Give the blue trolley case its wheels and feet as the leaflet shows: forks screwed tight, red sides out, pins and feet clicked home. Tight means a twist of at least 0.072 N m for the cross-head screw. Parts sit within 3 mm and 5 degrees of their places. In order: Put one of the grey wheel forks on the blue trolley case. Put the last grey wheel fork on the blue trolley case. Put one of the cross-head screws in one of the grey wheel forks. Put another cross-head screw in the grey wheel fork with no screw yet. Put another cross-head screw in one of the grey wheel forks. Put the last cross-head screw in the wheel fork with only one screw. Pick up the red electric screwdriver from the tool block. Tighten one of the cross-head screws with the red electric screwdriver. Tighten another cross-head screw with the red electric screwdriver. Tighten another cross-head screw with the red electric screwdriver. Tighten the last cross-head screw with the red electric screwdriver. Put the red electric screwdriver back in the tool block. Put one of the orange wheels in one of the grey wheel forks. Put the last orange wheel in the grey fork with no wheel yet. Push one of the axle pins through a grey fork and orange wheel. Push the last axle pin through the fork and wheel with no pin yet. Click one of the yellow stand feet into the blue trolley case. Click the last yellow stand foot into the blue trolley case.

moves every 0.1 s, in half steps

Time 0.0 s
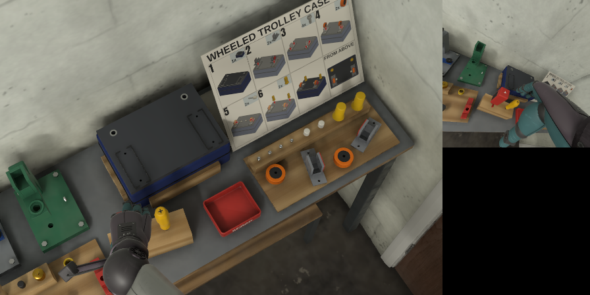C566 R449813340500600500485500599096t515488623i521606624m504606625r487607622l472604602e518737255

R503498499
B504502500
B515506500
B529512500
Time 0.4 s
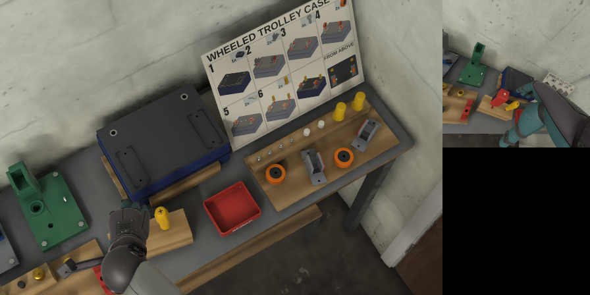C566 R447812343500600500485500599096t515488623i521606624m504606625r487607622l472604602e517737257

B542517500
B551521500
B556522501
B555522501
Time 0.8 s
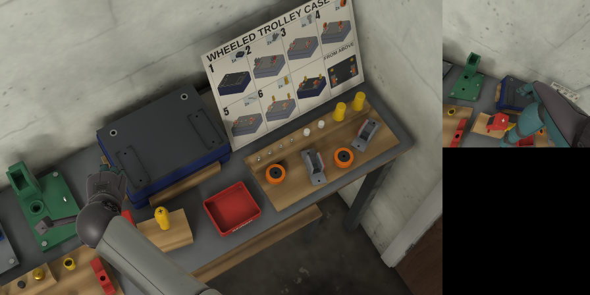C566 R434813363500600500485500599096t515488623i521606624m504606625r487607622l472604602e506738275

B550520500
R505496496 B541517500
B529512500
B514506500
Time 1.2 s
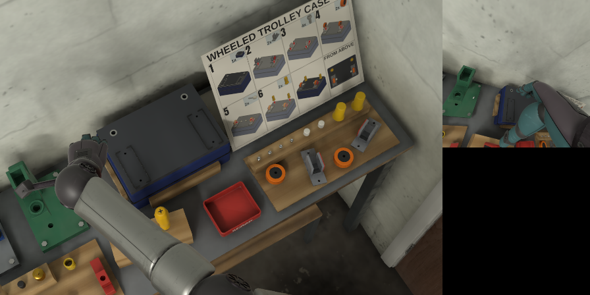C566 R426813378500600500485500599096t515488623i521606624m504606625r487607622l472604602e496737291

hold
hold
hold
hold
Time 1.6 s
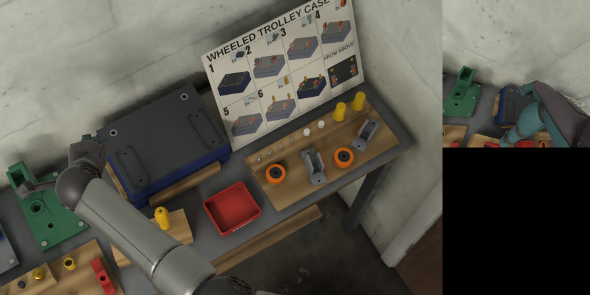C566 R426813377500600500485500599096t515488623i521606624m504606625r487607622l472604602e496737292

hold
hold
hold
R517488503500504500500t500502501i500498501m500498500r500498500l500498501
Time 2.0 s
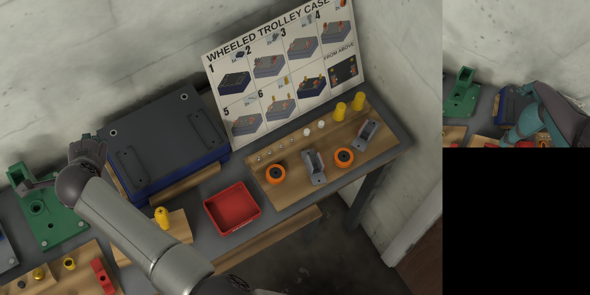C566 R426813378500600500485500599096t515488623i521606624m504606625r487607622l472604602e496737292

R536482506500508500500t500512501i500488501m500488500r500488500l500491505
R569488516500514500500t500511501l500492504
R597504523500520500500t500513500i500488500m500488500r500489500l500493503
R619522530500528500500t500511500i500489500m500488500r500488500l501489503
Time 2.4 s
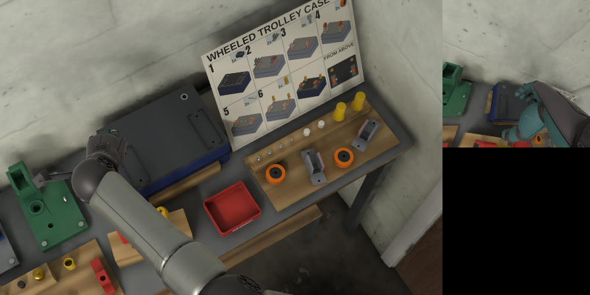C566 R438812381500600500494500600076t515502624i521592625m504593625r488594622l472593608e499734291

R626534532500532500500t500513500i500488500m500488500r500488500l500489502
R630542534500536500500t500507500i500495500m500489500r500489500l500495501
R630546534500538500500t500505500i500496500m500495500r500495500
R630548534500540500500t500504500i500498500m500499500r500497500l500499499
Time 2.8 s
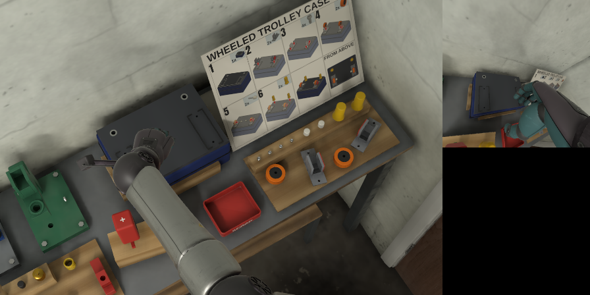C566 R457818386500600500512500599057t515511624i521583625m504581625r488582622l473585610e502732291

R628550533500542500500t501516498i500491499m500497499
R626552532501544498500t500505500i500497500
R626554532501544498500t500498500i500501500m500499500
R626556532501546498500i500503501
